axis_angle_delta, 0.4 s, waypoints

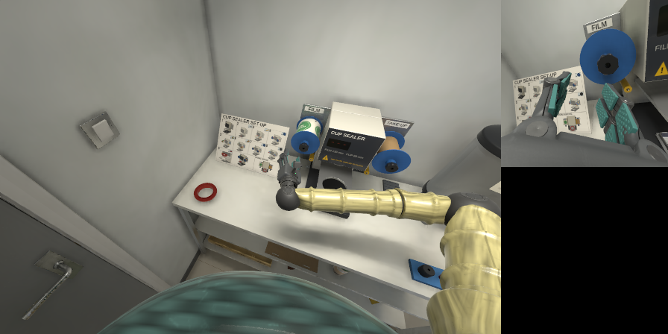R 739 -126 281, 99 -12 -10, -15 -84 -52, 56. Base. Camera 130 4 840, 70 5 -72, 7 -100 0

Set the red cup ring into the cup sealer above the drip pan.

position: -1.9 12.4 -4.9; rotation: -0.39 0.35 0.85 22.9; gripper: 9.6
base: 0.0 0.0 0.0
